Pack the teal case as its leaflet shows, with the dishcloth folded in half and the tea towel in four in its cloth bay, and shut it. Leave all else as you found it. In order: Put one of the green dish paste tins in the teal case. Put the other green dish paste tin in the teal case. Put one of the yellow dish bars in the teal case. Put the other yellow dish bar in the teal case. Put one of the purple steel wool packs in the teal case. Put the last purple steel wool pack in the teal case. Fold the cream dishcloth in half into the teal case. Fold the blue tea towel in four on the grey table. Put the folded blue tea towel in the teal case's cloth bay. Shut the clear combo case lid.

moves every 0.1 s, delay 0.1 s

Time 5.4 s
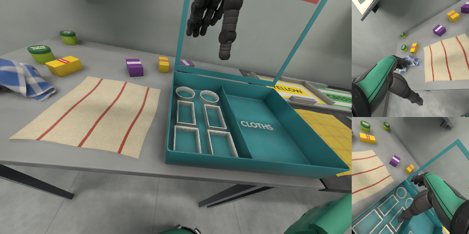C546 R515509309500600500466500594096t515488623i521606624m504606625r487607622l472604602e599501282 L436509272499600500534500406096t515512623i521394624m504394625r487393622l472396602e384499201 E478523

hold
R500497499 L500497499
R500491498e497499504 L501492498e500499505
R501484497501500500500e496495505 L501485497501500500500e500494507
R501479497e497488502 L501479498e501487504
R501474497501500501500e497484500 L501474497501500501500e502483503
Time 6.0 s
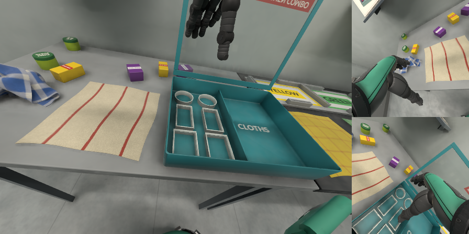C545 R514510310500600501466499594096t515488623i521606624m504606625r487607622l472604602e597505286 L435510273500600501534501406096t515512623i521394624m504394625r487393622l472396602e384504204 E478523

R500472498e495483501 L500472498e504482505
R500474500e496480498 L500474500e504480501
R500481500e498483497 L500480501e502483499
R500481500e499483497 L500482500e502483498
R500477500e498479496 L500477500e503479497
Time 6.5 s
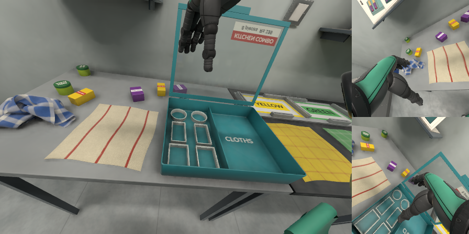C541 R511514317499600501465499594096t515488623i521606624m504606625r487607622l472604602e592513293 L432514279499600501535501406096t515512623i521394624m504394625r487393622l472396602e383511212 E478523

R500476500e499478495 L500477499e504478497
R500480500e499480495 L500479499e503480496
R500481500e499482496 L500480500e503482498
R500479500e498481496 L500479501e503481498
R500477500e498479496 L500478501e504479498
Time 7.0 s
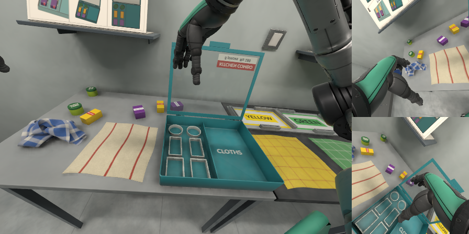C537 R507519325499600501464499593096t515488623i521606624m504606625r487607622l472604602e588519300 L429519286499600501536501407096t515512623i521394624m504394625r487393622l472396602e382517217 E478523

R500481500e499482496 L500482500e503482497
R500485500e498486497 L500485500e502486499
R499484501e497486497 L499484501e503486500
R499481501500500500500e497484497 L499480501500500500500e504484499
R500479500e496483497 L500479500e504483500
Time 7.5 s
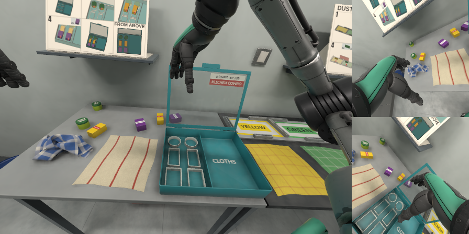C533 R504523331499600501463499593096t515488623i521606624m504606625r487607622l472604602e584524304 L426523292499600501536501407096t515512623i521394624m504394625r487393622l472396602e381522221 E478523

R500483500e496486498 L500483500e504486500
R500486501e495490499 L500486501499500500500e504490502
R499489502e497491498 L499489502e503491501
R499493502499500500500e496496499 L499494502e503496502
R500499501e496502501 Le502502503
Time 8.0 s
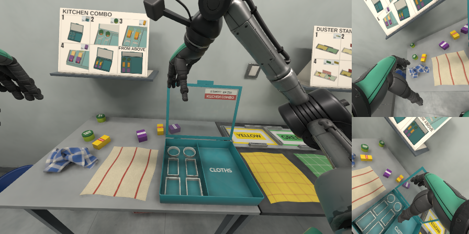C531 R502528337499600500463499593096t515488623i521606624m504606625r487607622l472604602e580530308 L424528298499600500536500407096t515512623i521394624m504394625r487393622l472396602e381528226 E478523

hold
hold
hold
R500498499
E507503
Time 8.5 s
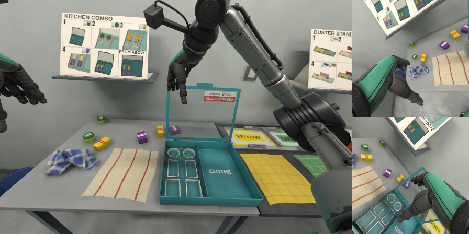C531 R501529338499600500463500593096t515488623i521606624m504606625r487607622l472604602e579532309 L424529298499600500536500407096t515512623i521394624m504394625r487393622l472396602e382530227 E478523

E529513
E558526
E579536
E579536
E557526
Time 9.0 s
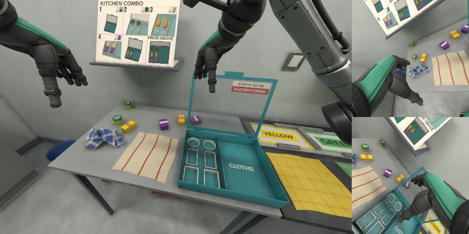C537 R527527335499600500485500599096t515488623i521606624m504606625r487607622l472604602e596529290 L442527314499600500515500401096t515512623i521394624m504394625r487393622l472396602e385527255 E491529

hold
hold
hold
hold
hold
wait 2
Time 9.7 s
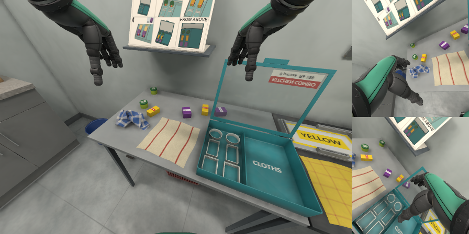C541 R543525331499600500500500600096t515488623i521606624m504606625r487607622l472604602e605527275 L457525323499600500500500400096t515512623i521394624m504394625r487393622l472396602e391525272 E500533

Lr500501500
Li501500500m501500500r500518501l500505503
Li502500500r501548490l503533506
Li502500500m502500500r502562461l507560489
Lr502543450l507556460
Lr501516459l502528455
hold
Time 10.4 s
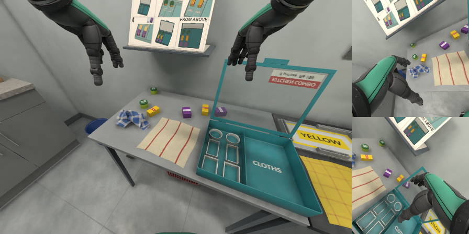C541 R543525331499600500500500600096t515488623i521606624m504606625r487607622l472604602e605527275 L457525323499600500500500400096t515512623i523394624m506394625r489458586l478457590e391525272 E500533

Ll501500492
Lr501500498l501500498
Rr500499500 Ll501500498
Ri501500500m501500500r500482501l500495503 Lr500500499l500499497
Ri502500500r501452490l503467506 Ll500500498
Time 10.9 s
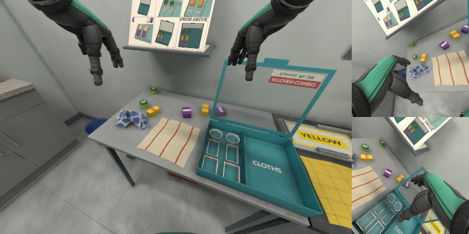C541 R543525331499600500500500600096t515488623i521606624m504606625r487605622l472604602e605527275 L457525323499600500500500400096t515512623i523394624m506394625r490460567l479461561e391525272 E500533

Ri502500500m502500500r502438461l507440489 Ll500500499
Rr502458450l507444460
Rr501484463l502472455
Rr501498482
Rl500502491
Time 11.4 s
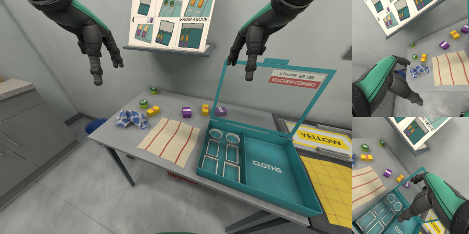C541 R543525331499600500500500600096t515488623i523606624m506606625r490540573l478538566e605527275 L457525323499600500500500400096t515512623i523394624m506394625r490460566l479461560e391525272 E500533

Rr500500495l501500496
B502503494
B506509484
B510517471
B515523459
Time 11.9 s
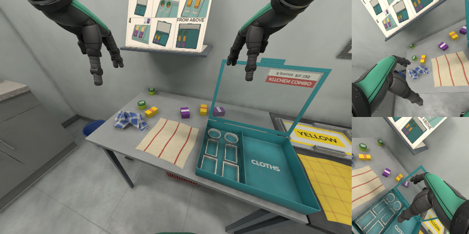C541 R543525331499600500500500600096t515488623i523606624m506606625r490540566l479539560e604527277 L457524323499600501499501400096t515512623i523394624m506394625r490460566l479461560e391525271 E500533

B519529447
B523534438
B526538430
B529540425
B530542421
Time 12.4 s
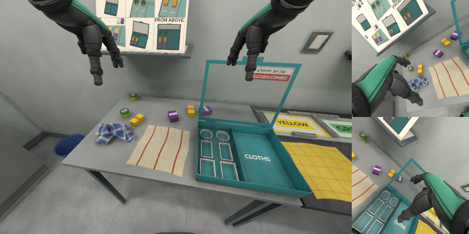C541 R543525331499600500500500600096t515488623i523606624m506606625r490540566l479539560e605527277 L457525323499600501500501400096t515512623i523394624m506394625r490460566l479461560e392525268 E500533

B531543420
B530543421
B529541425
B526538430
B523534438
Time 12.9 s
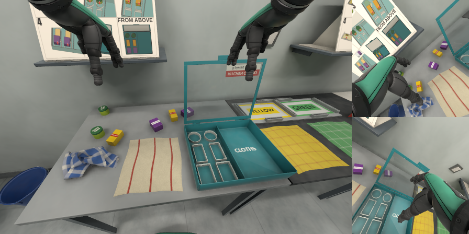C541 R543525331499600500500500600096t515488623i523606624m506606625r490540566l479539560e606527277 L457525323499600500500500400096t515512623i523394624m506394625r490460566l479461560e392525268 E500533

B519529447
L502499499 B515523459
B510516471
L502499498500500500500 B506509484
hold
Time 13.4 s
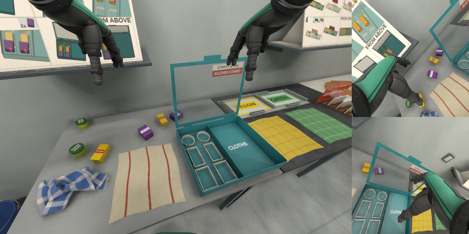C541 R543525331499600500500500600096t515488623i523606624m506606625r490540566l479539560e605527275 L457525323499600500500500400096t515512623i523394624m506394625r490460566l479461560e392525271 E500533

hold
hold
hold
hold
hold
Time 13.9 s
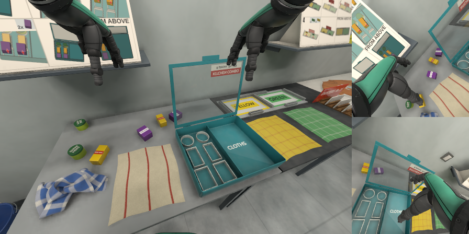C541 R543525331499600500500500600096t515488623i523606624m506606625r490540566l479539560e605527275 L457525323499600500499500400096t515512623i523394624m506394625r490460566l479461560e391525272 E500533

hold
hold
R506506496501496501500 L491509499501503502500t500497501i500506501m500503500e488500487
R513514494502491501500 L480519499502505503500t500492501i500511501m500508500e478504475
R520522491504487502500 L470529498503507504500t500488501m500512500e472511465
R525527489505484502500 L465534498503509505500t500494500i501505500m500511500
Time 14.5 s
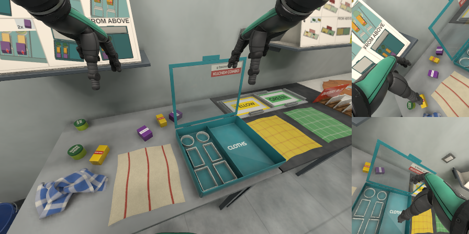C541 R546528330499600501494499600096t515488623i523606624m506606625r490540566l479539560e609529272 L453529322497600501496501400095t515509624i523401625m506397625r490460566l479461560e387526267 E500533

R528530487505483502500 L461538498503511506500t500495500i501504500m500505500
R528530487504483503500 L461538498503511507500t500496500i500503500
R527530487504482503500 L460538498504510507500t500487501i499507501m500505500r500499498l500499498
R527530487505482503500 L460538498504510506500t500496500i500502500m500502500r500500499l500500499
R528530487505482502500 L460539498504511506500t500502500i500499500m501500500l501500500
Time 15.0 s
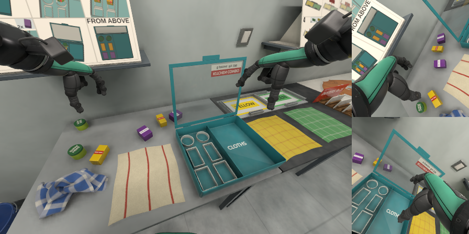C541 R559543324493599509465489593096t515488623i523606624m506606625r490540566l479539560e624535244 L433548322487599509478505403073t515496625i523410626m506408625r490460566l478461559e373532242 E500533

R528530488505483502500 L460539498503511507500m500498500r500500501
R528530489504483503500 L460539498503510507500
R529530489505483503500 L460539499504510506500
R528528490505484503500 L460539499504510506500
R524525491504485502500 L460538499503511506500
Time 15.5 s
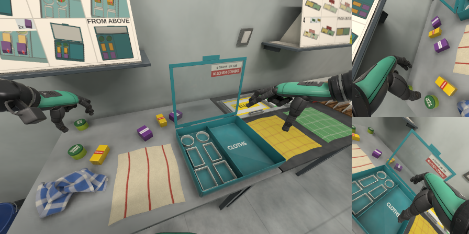C541 R573558318485598514438480576096t515488623i523606624m506606625r490540566l479539560e627525217 L412568322478596518459508409075t515498625i523409626m506408625r490460566l479461559e371528218 E500533

R518520493503488501500 L461538498503511506500
R512514495502492501500 L460539499504510507500
R506507497501496500500 L462537498504510507500
L466534498503509506500
L476527499502506504500
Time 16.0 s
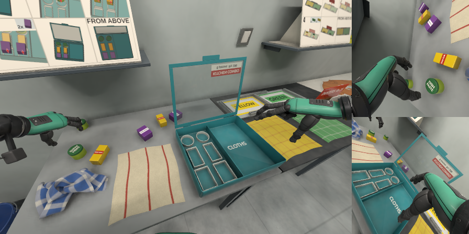C541 R581567315480597517426474562096t515488623i523606624m506606625r490540566l479539560e626524213 L392588321472592528441507419075t515498625i523409626m506408625r490460566l479461559e372525209 E500533

R500500500 L487521500501503502500
L496511500
L500504499500501500500
hold
hold
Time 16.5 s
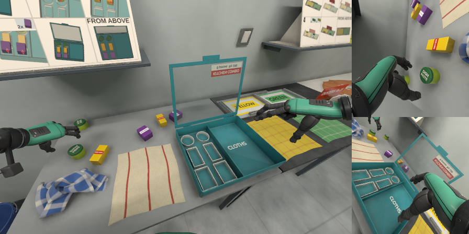C541 R581567315480597517426474562096t515488623i523606624m506606625r490540566l479539560e627524213 L385597321471590532436507423075t515498625i523409626m506408625r490460566l479461559e372525210 E500533

L504506498
L509513497
L511517496
L509516497
L505516498
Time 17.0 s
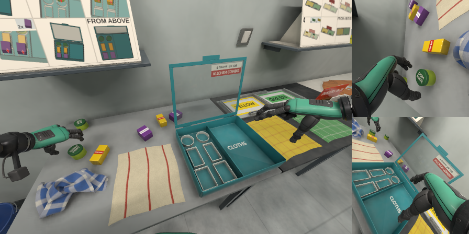C541 R581567315480597517426474562096t515488623i523606624m506606625r490540566l479539560e627524213 L388602320471590532436507423075t515498625i523409626m506408625r490460566l479461559e372526211 E500533

L502515499
L500514499
L500512499
L500507500
L500503500500500501500
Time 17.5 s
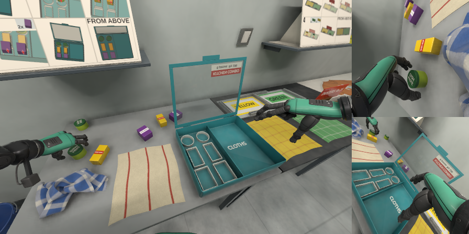C541 R581567315480597517426474562096t515488623i523606624m506606625r490540566l479539560e627524213 L389609319471590532436507423075t515498625i523409626m506408625r490460566l479461559e371527214 E500533

hold
hold
Lt500498500i500502500m500503500
Lt500496500i500504500m500505500
Lm500505500
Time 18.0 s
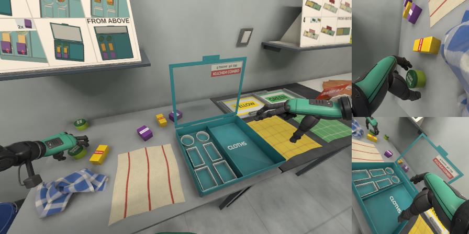C541 R581567315480597517426474562096t515488623i523606624m506606625r490540566l479539560e627524213 L389610319470590532436506423073t515497625i523410626m506410625r490460566l479461559e371528214 E500533

Lt500496500i500504500m500505500
Lt500496500i500504500m500505500
Lt500496500i500504500m500505500
Lt500496500i500504500m500505500
Lt500496500i500504500m501500500
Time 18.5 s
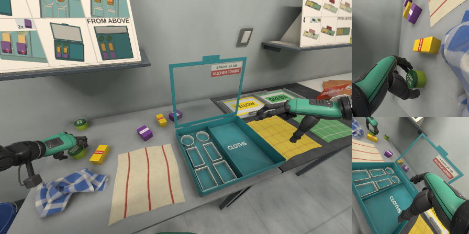C541 R581567315480597517426474562096t515488623i523606624m506606625r490540566l479539560e627524213 L389610319470590532436506423059t515491625i523416626m506417625r490460566l479461559e371528214 E500533

Lt500496500i500505500m500499500
Lt500496500i500505500
Lt500496500i500505500
Lt500496500i500501500
Lt500496499i500502499m500503499
Lt500487498i500507499m500507499r500500497l500500498
Lt501479496i499512498m500511498
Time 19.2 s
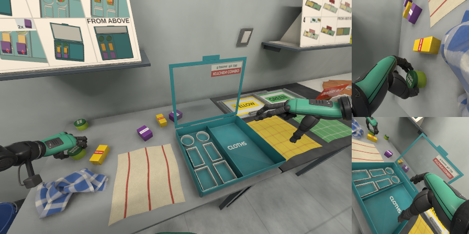C541 R581567315480597517426474562096t515488623i523606624m506606625r490540566l479539560e627524213 L389610319470590532436506423051t515486624i524421625m506419625r490460566l479461559e371528214 E500533

Lt501478496i499512498r500500497l501500497
Lt502477496i499514498m500511498r500500497
Lm500511498l501500498
Lr500500497l500500498
Lt502476495l500500498
Lr500499497l500500498
L500498500
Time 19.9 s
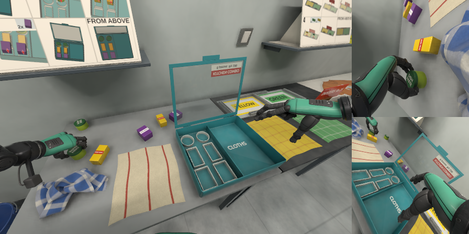C541 R581567315480597517426474562096t515488623i523606624m506606625r490540566l479539560e627524213 L389610319470590532436506423048t515485624i525424625m506421625r490460560l479461554e371528214 E500533

L500488500r500499498l500499498
L502477500
L509471501e501497489
Re501505499 L519470503i498513498r500499499l500499499
L532473505
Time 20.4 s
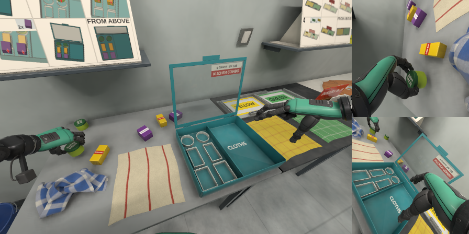C541 R581567315480597517426474562096t515488623i523606624m506606625r490540566l479539560e627524213 L391601320470590532436506423048t515484624i525423625m506421625r490459557l478460552e372526212 E500533

L543479507
L549486508r499499499l500499499
L552491508
L553494507
L553494507
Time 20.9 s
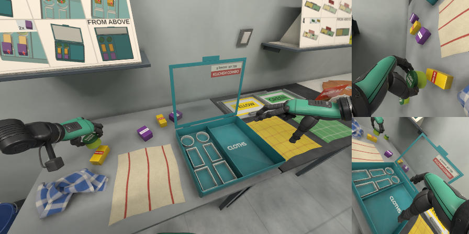C541 R581568315480597517426474562096t515488623i523606624m506606625r490540566l479539560e627526213 L415593323470590532436506423048t515484624i524423626m506421625r490458556l478458551e371530218 E500533

L553494507501500499500
L553494508
L553495507
L553494507
L553494507e519518550
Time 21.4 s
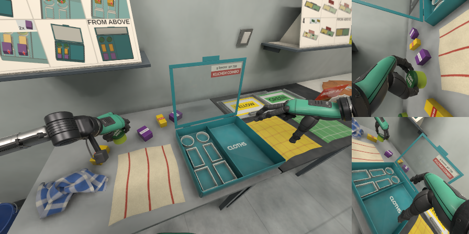C541 R581568315480597517426474562096t515488623i523606624m506606625r490540566l479539560e627526213 L442591327470590532436507423048t515484624i524423626m506421625r490458556l478458551e373540239 E500533

L553494507e524515551
L552494507t503476495r500499500
L553495507500500500500
L552496509
L553497510
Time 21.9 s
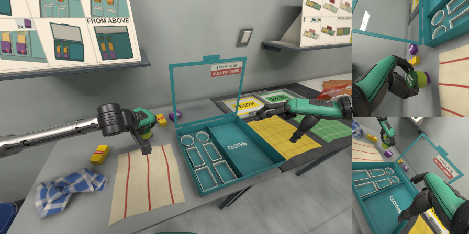C541 R581567315480597517426474562096t515488623i523606624m506606625r490540566l479539560e627526213 L469588331470590532436506423048t516484624i524423626m506421625r490457556l478458551e386548264 E500533

L552498511e544507538
L552499511e546504534
L551499512e547503529
L551500511e548503524
L548501510e545502519
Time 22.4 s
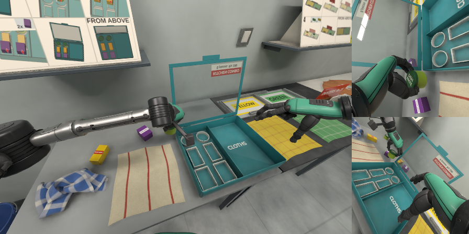C541 R581567315480597517426474562096t515488623i523606624m506606625r490540566l479539560e627526213 L496587337470590532437506423048t516484624i524423626m506421625r490457556l478458551e409552284 E500533

L541502509
L525508506
L510512503
L501510501
L499503500
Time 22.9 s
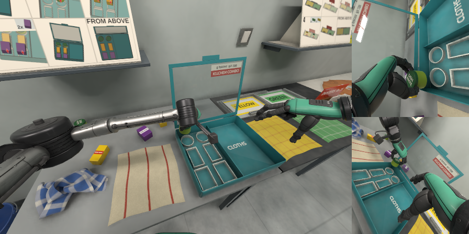C541 R581567315480597517426474562096t515488623i523606624m506606625r490540566l479539560e627526213 L511591341470590532436506423048t517484624i524423626m506421625r490457556l478458551e426554290 E500533

hold
hold
L504506496
L508512493501501501500
L510516492
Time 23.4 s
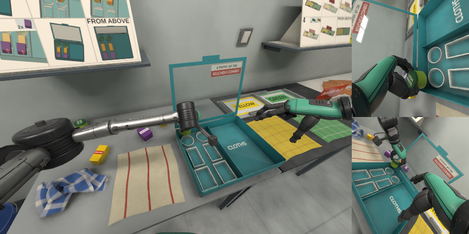C541 R581567315480597517426474562096t515488623i523606624m506606625r490540566l479539560e627526213 L512593340470590532436506423048t517484624i524423626m506421625r490457556l478458551e426555290 E500533

L508516493501501501500
L505516495
L502516497500500501500
L500515499t501477495i498513497
L500512499
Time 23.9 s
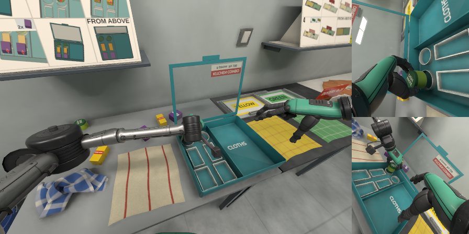C541 R581567315480597517426474562096t515488623i523606624m506606625r490540566l479539560e627526213 L515602337469589534435506424048t517484624i524423626m506421625r490457556l478458551e429559289 E500533

L500507500
hold
hold
hold
L500500499e499497501
L500502500
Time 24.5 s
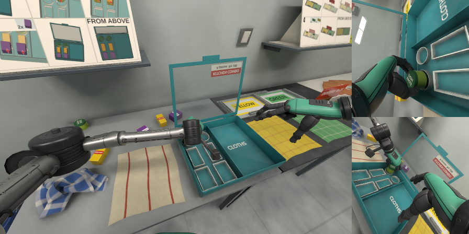C541 R581567315480597517426474562096t515488623i523606624m506606625r490540566l479539560e627526213 L515605337469589534435506424048t516484624i524423625m506421625r490457556l478458551e429561288 E500533

L500504500
L500505500
L500505499
L500499500
L500496500t500476495i498512498
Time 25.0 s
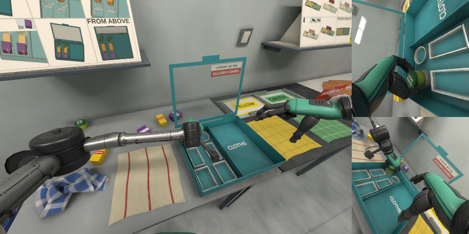C541 R581567315480597517426474562096t515488623i523606624m506606625r490540566l479539560e627526213 L515607337469589533435506424048t516485624i524424625m506421625r490457556l478458551e429561288 E500533

hold
hold
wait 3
L499501500
L499502500500501500500
L500504500
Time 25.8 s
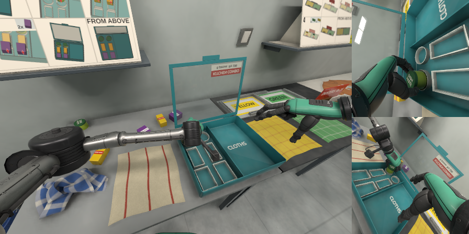C541 R581567315480597517426474562096t515488623i523606624m506606625r490540566l479539560e627526213 L515606337469589534435506424048t515485624i523424625m506421625r490457556l478458551e429561288 E500533

L500504500
L500504500
L500504500
L500504500
L500504500
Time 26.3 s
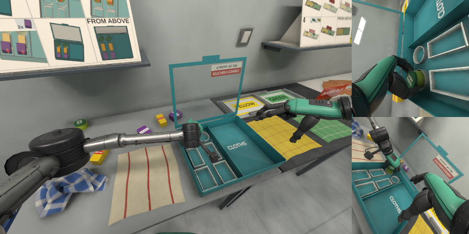C541 R581567315480597517426474562096t515488623i523606624m506606625r490540566l479539560e627526213 L515609337469589534435506424048t515485624i523424625m506421625r490457556l478458551e429562288 E500533

L499503500
hold
hold
L500500500
hold
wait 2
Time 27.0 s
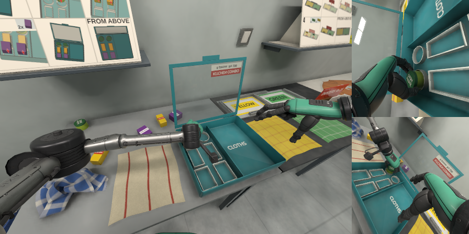C541 R581567315480597517426474562096t515488623i523606624m506606625r490540566l479539560e627526213 L515609337469589534435506424048t515485624i523424625m506421625r490457556l478458551e429562288 E500533

L500499500
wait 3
L500500500t502478496i499511498
Lt501490499i499505500m500504499
Lt500501500i500499500m500499500
Li500499500
Lt500501500i500498500m500498500
Lt500501500i500498500m500498500
Lt500503500i500496500m500496500
Lt500504500i500496500m500497500r500502503l501502504
Lt500503500m500499500r500501503l500501503
Lt500501500i500498500r500502506l501502506
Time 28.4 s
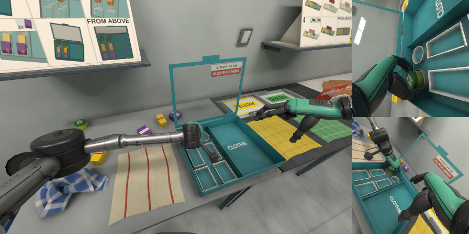C541 R581567315480597517426474562096t515488623i523606624m506606625r490540566l479539560e627526213 L515609337469589534435506425059t515490624i523418625m506416625r490458558l478459553e429562288 E500533

Lr500501504l500501503
Ll500500503
Lr500500502l500500502
Lr500500502
Lr500500502
Lr500500502l501500501
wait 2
L499493500l500500501
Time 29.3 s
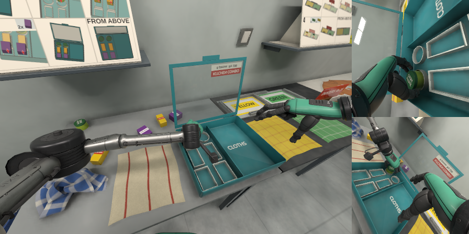C541 R581567315480597517426474562096t515488623i523606624m506606625r490540566l479539560e627526213 L515609337469589534435506425060t515491624i523416625m506416625r490459565l479460559e429562288 E500533

R500499501 L499483500
L497474500
L495471500
L485473499500500499500
L473476498500501499500
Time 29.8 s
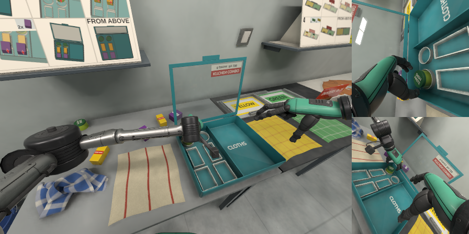C541 R581567315480597517426474562096t515488623i523606624m506606625r490540566l479539560e627526213 L514600337469589534435506425060t515491624i523416625m506416625r490459566l478461560e428559289 E500533

L459480498501501500500e460487491
L451483497501502500500e453486485
L447486498500502500500e450488478
L446488501500502500500e452489473
L446494505500502500500e455489470
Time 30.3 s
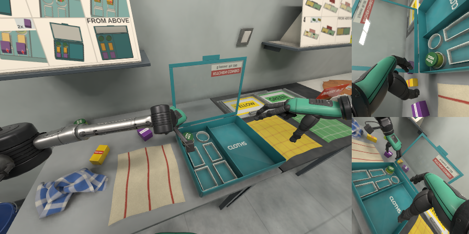C541 R581567315480597517426474562096t515488623i523606624m506606625r490540566l479539560e627526213 L493590336471589536433508427060t515491624i523416625m506416625r490459566l478461560e407553282 E500533

L446499508500502500500e458490467
L445502511e463490466
L445503512500502500500e468489465
L446504513501502500500e472489466
L446504513501502500500
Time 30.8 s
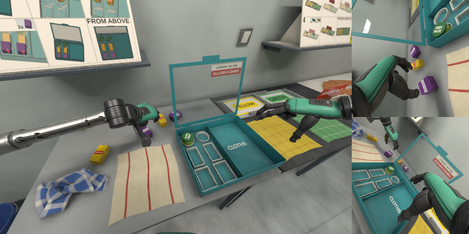C541 R581567315480597517426474562096t515488623i523606624m506606625r490540566l479539560e627526213 L465589341472589537430508429060t515491624i523416625m506416625r490459566l478461560e386548265 E500533

L446504512
L446503513500502500500
L447504512500502500500
L446504512501502500500
L446504512501502500500
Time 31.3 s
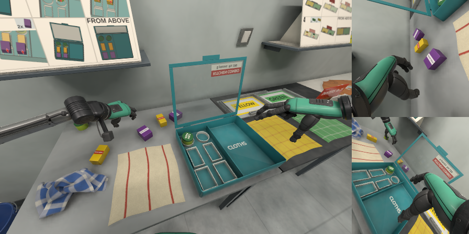C541 R581567315480597517426474562096t515488623i523606624m506606625r490540566l479539560e627526213 L437591347474588539427509432060t515491624i523416625m506416625r490459566l478461560e376542249 E500533

L446504513
L447504513501502500500
L447504512501502500500
L446504512501502500500
L446503512501502500500
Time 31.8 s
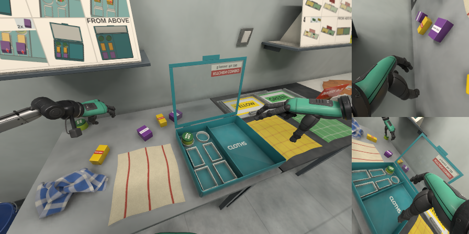C541 R581567315480597517426474562096t515488623i523606624m506606625r490540566l479539560e627526213 L409594354475588541425510434060t515491624i523416625m506416625r490459566l478461560e373540241 E500533

L447503513500502500500
L448504512500502500500
L448504512501502500500e504503512
L447504512501502500500
L449503512501502501500
